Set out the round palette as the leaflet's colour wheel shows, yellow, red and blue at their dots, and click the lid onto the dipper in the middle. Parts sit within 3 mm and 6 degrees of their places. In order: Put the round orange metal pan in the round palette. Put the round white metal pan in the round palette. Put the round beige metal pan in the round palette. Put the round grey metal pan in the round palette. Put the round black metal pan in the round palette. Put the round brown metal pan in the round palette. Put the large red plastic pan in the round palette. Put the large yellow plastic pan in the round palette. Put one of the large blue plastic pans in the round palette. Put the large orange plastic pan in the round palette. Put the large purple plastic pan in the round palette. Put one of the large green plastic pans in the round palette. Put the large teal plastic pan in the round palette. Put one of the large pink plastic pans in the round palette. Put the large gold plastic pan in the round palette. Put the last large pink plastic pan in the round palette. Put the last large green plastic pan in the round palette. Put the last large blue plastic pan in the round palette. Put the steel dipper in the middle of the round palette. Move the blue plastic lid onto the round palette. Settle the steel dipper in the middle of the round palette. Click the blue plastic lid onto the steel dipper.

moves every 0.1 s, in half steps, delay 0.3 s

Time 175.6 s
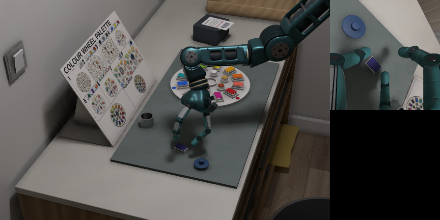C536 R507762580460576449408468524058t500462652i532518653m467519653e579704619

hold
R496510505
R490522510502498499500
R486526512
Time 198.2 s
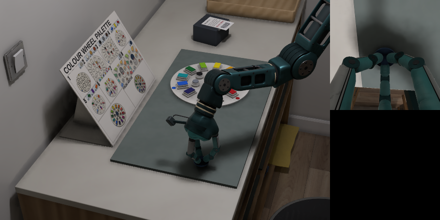C536 R520768566500600500569500572010t500487652i511506652m488507652e593712605

R515476604504500499500
R513478605503502498500
R512480603503504498500
R512484603
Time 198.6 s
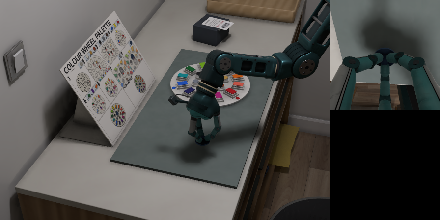C536 R522761584499600501569500572010t500487652i511506652m488507652e597715612

R513486605503504501500
R515488606503506501500
R515490606502508499500
R513492605502508499500
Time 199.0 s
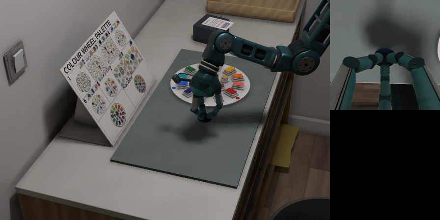C536 R525757607500600503571498570010t500487652i511506652m488507652e600718621

R513494605502508499500
R513496605502510499500
R512498606500512500500
R515502606500512500500
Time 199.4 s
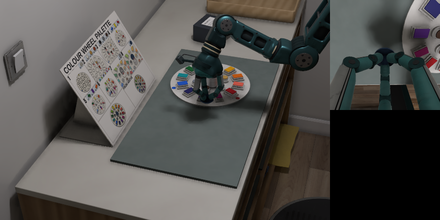C536 R528755630500600503575498566010t500487652i511506652m488507652e603719628

R515504606498512501500
R513506605498512501500
R513506600497512499500
R513508586497510499500
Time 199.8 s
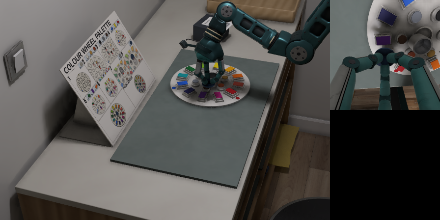C536 R531755653500600503580498560010t500487652i511506652m488507652e603718637

R509508566497508499500
R505506535
hold
hold
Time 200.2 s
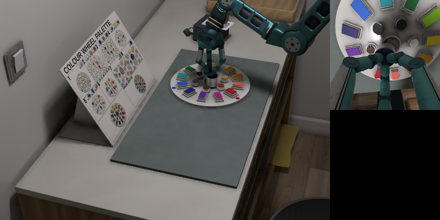C536 R534757673500600500585500553010t500487652i511506652m488507652e602716646

hold
R500500500
hold
R501510502
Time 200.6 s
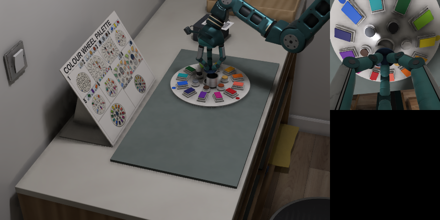C536 R534757676500600499585500552010t500487652i511506652m488507652e601715648

R500518500503502501500
R500518500
R501518497t500512494i485491491m515491492
R501522497
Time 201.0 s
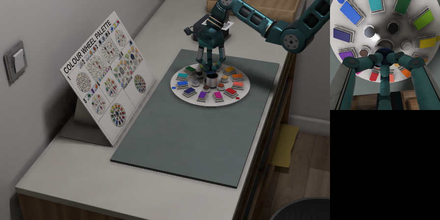C536 R534759677500600500586500552010t500487652i511506652m488507652e602715648

R499524496
R501528494
R502532492
R504536488
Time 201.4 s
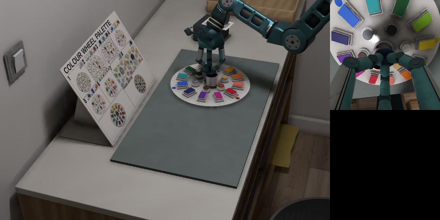C536 R534759677499600502586500551010t500487652i511506652m488507652e602715648

R504538485
R506536481
R506532477494498495500
hold
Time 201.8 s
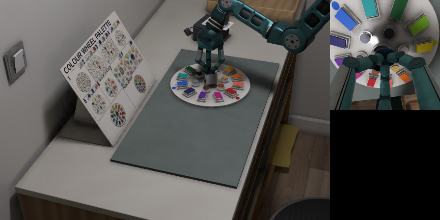C536 R533760679498600503586501551010t500488651i512507652m488507652e602715648

hold
R508518473
R508512473
R509508477
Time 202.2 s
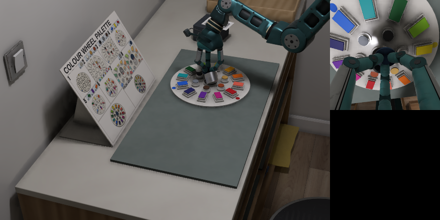C536 R533762680498600503586500551010t500488651i513507652m489506651e602715648

R506506481
R506506484
R504506488
Rm515492491
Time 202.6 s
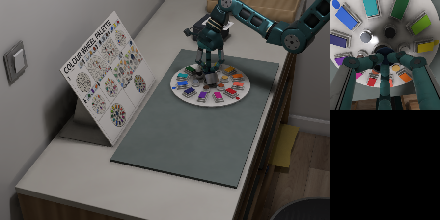C536 R533760678499600502586500551010t500488651i512507652m489506652e602715648

hold
hold
R501504494
R503498493
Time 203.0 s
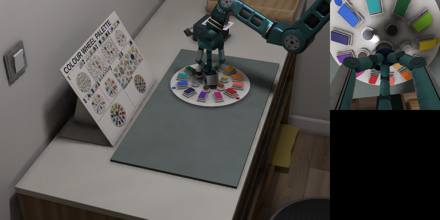C536 R534760677499600501586500552010t500488651i512507652m489507652e602715648

R501496494
R501492497
R500488500
R500486500
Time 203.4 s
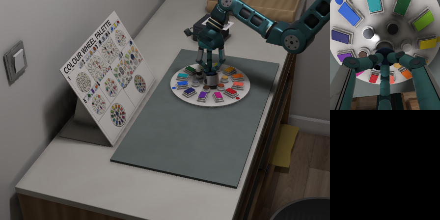C536 R534759676500600501586500552010t500487652i512507652m488507652e602715648

R500482500
R500478500
R500476500
R500476500
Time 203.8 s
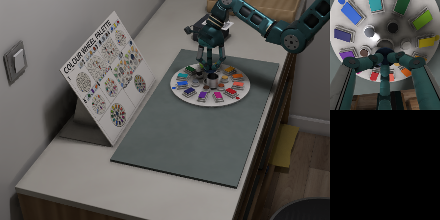C536 R534757676500600500586500552010t500487652i512507652m488507652e602715648

R500484500
hold
hold
R505496482503494501500
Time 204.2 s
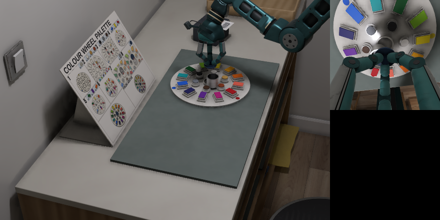C536 R534752676500600500586500552010t500487652i512507652m488507652e601714649

R510494462504488502500
R518496437504484502500
R524502421506480501500
R526510414503478501500i484491490m514490491
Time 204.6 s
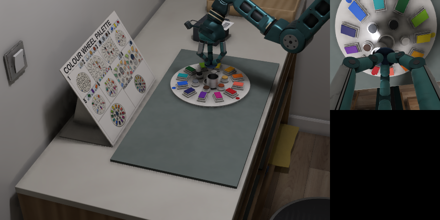C536 R535751674499600502584500554010t500487652i512507652m488507652e601715648

R527520411500480500500m514490491
R525530413499482498500m514490491
R523536417497484499500m514490491
R522542422496486498500m514490491
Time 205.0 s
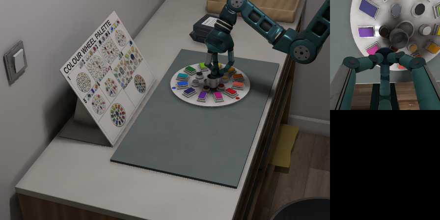C536 R540752657498600504575499566010t500487652i512507652m488507652e607719639

R524546428495488496500m514490491
R518542442495492496500m514490491
R514536457495496496500m514490491
R506530477496498498500m514490491
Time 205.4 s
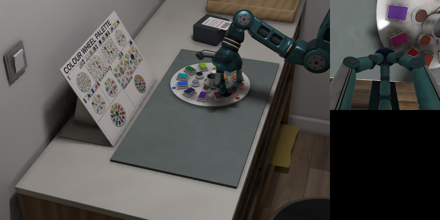C536 R545760639499600503567499574010t500487652i512507652m488507652e616723631

R503528493m514490491
R500522500m514490491
R500516500m514489491
R500510500m514489491
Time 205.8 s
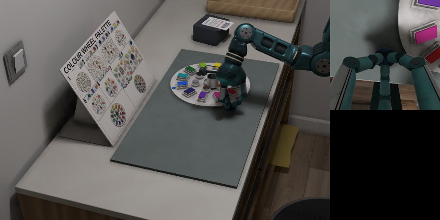C536 R547768631501600500565499576010t500487652i512507652m488507652e621724628

R500506500m514489491
Rm514489491
Rm514489491
Rm514489491
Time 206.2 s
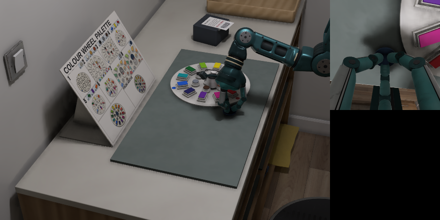C536 R548771631501600500565500576010t500487652i512507652m488507652e621725628

Rm514489491
R500500500t500508495i488493493m510492493
R500502500t500503499i496498498m504497498
Rt500499500i501500500m499500500
Rt500499500i501501500
Rt500498500i501501500m499501500
R500498500t500498500i502501500m498501500
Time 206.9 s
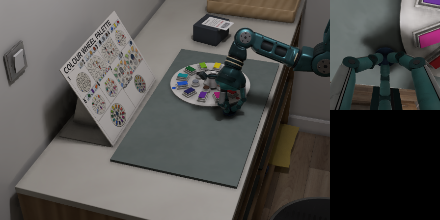C536 R548771631501600500565500576011t500487652i512507652m488507652e621725628

R499492503t500494500i505503500m495503500
R497476507t500489500i509505500m490506500
R496460515501500502500t500484500i513508500m487508500
R488454542504500502500t500485500i514508500m486508500
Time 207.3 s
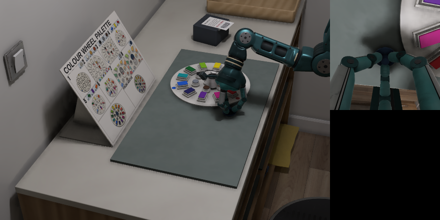C536 R548771631501600500565500576015t500484652i514508652m486508652e621725628

R479458572t500490500
R473464591503502501500
R470472598503504501500
R470480601500506500500t500499500
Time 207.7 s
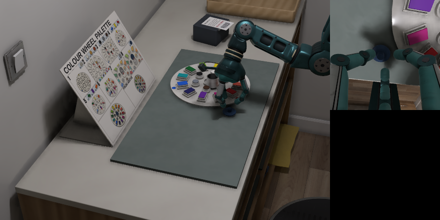C536 R546764636500600501565499576044t500469652i526515652m474515652e619724629

R472486597499506498500
R476492582499506498500
R482498563497506499500
R490500536
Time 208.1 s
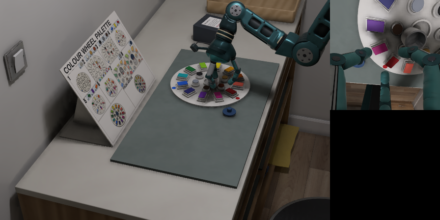C536 R540758656499600502567499575056t500464652i531518652m469518652e608720639

hold
hold
hold
hold
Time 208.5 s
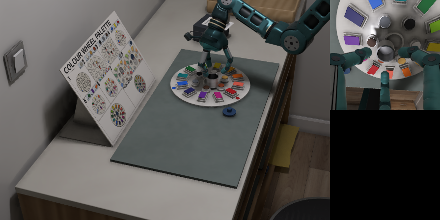C536 R536757670500600499569500572056t500464652i531518652m469518652e601715647

R500510500
R500522500
R502526499
R500524500
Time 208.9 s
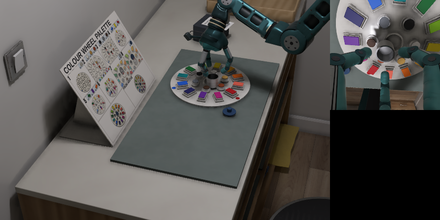C536 R536757670500600500569500572056t500464652i531518652m469518652e601715647

R500522500
R500520500
R500516500
R500510500
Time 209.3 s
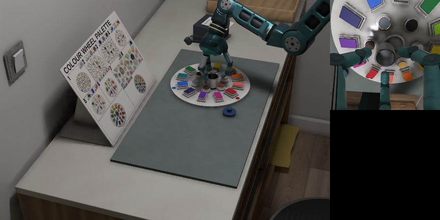C536 R536762670500600500569500572056t500464652i531518652m469518652e602716647

R500504500
hold
hold
Rt500505500i495497500m505497500
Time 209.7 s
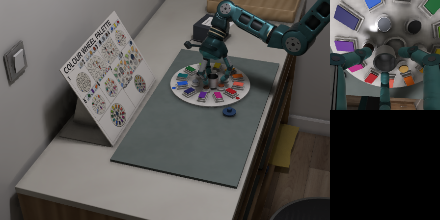C536 R536765670500600500569500572056t500464652i531518652m469518652e603716646

R498500501t500510500i491495500m509495500
Rt500503499i496498499m504498499
R500500500t500501500i499499500m501500500
R501500497t500504500i497498500m501500500
Rt500504500i496497499m504497499
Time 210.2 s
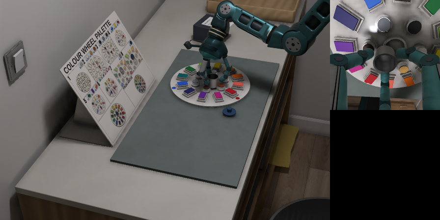C536 R536766670500600500569500572044t500470652i526515653m474515652e603716646

Rt500507498i491495497m510494497
Rt500508497i488493495m513493495
hold
R501496502t500508497
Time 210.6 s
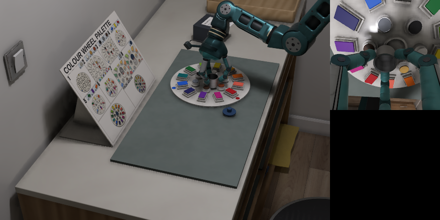C536 R536766670500600500569500572041t500472652i525514652m475515652e603716646

R501482504501500497500
R497468509502500496500
R490476524507500493500
R488490535510500490500
R491498526507500493500
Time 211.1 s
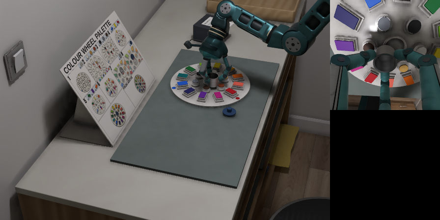C536 R536764670501600500569499572039t500472652i524514652m476514652e602716647

hold
R500500500
hold
hold
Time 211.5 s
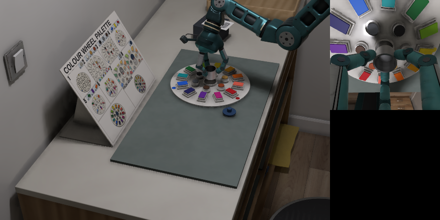C536 R534761676506600505569492572039t500472652i524514652m476514652e597712649

R500506500
R497514499499498498500
R499518498
R500516500
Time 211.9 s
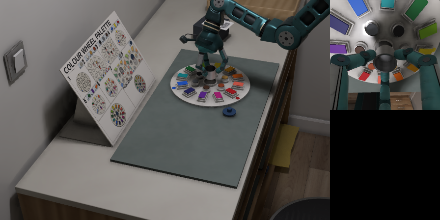C536 R534761676506600506569492572039t500472652i524514652m476514652e597712649

R500514500
R500512500
R499506498i491494496m511493496
R498504497
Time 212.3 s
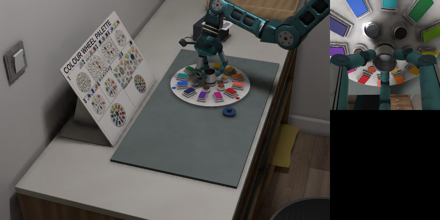C536 R534764676507600505568491572039t500472652i523513652m476514652e597712649

R498502497498500504500i491493496m511493496
R500502500495500506500i492493497m511493496
R501506502493500507500i492493497m511493496
R501508502493500507500i492493497m511493496
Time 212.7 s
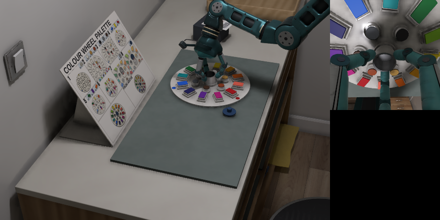C536 R534766676507600505568491572039t500472652i523513652m476514652e597712649

R501506502495500506500i491493496m511492495
R500504500i491493496m511492495
Ri492493496m511492495
Ri492493497m510492496
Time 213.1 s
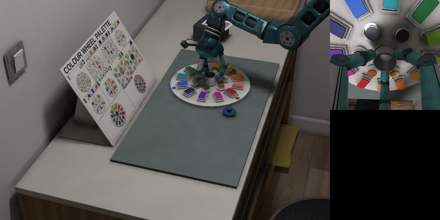C536 R534767676503600502569497573039t500472652i523513652m476514652e599713650

Rt500506498i494495498m508494497
R499504498t500502499i498498499m503498499
Rt500499500i501500500m499500500
Rt500499500
R499502498t500498500i502501500m499501500
Rt500497500i502501500m498501500
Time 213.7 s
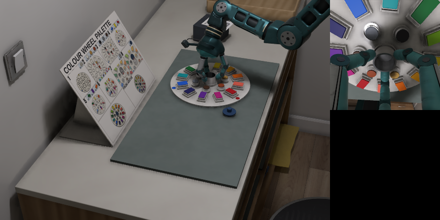C536 R534767676501600500569500573040t500472652i523514652m475514652e599713650

R499496498t500496500i503502500m497502500
R500486500
R500476500i503502500
R501466497t500499500m499501500
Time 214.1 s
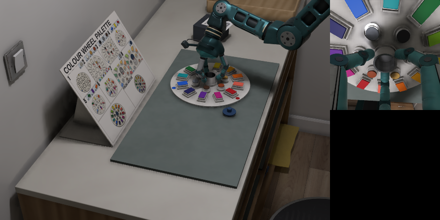C536 R534768676501600500569500573045t500469652i526515652m473516652e599713650

R503462491
R513474462502500499500i501501500
R523492431504500499500t500499500
R530504412
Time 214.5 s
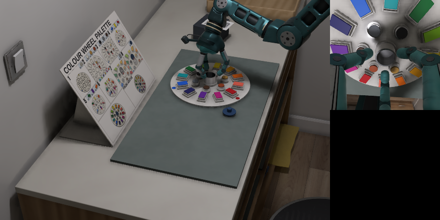C536 R534762675501600500569500573051t500466652i529517652m471517652e599713650

R532508408m499500500
R533510407500502500500
R532510408
R531510411
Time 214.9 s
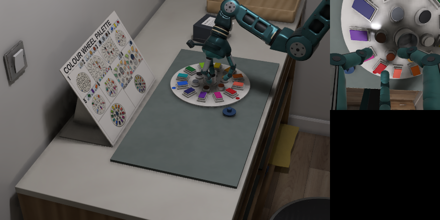C536 R539760660501600502569498573052t500465652i530517652m471517652e605718642

R529508415498500501500
R525506427496500501500
R520506445
R511504470
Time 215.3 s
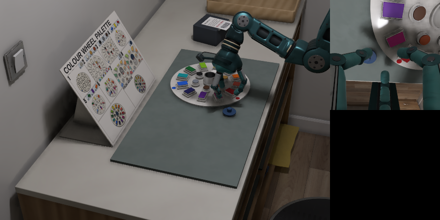C536 R546762640500600502569498572053t500465652i530517652m470517652e616723631

hold
hold
hold
hold
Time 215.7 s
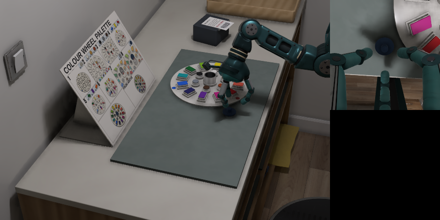C536 R550763631500600501569499572053t500465652i530517652m470517652e623725627

R497504499t500504500i496498500m504497500
R493508500t500510500i491495500m509495500
R491512501498500501500t500511500i491495500m510494500
R491516501t500502500i499500500m501499500
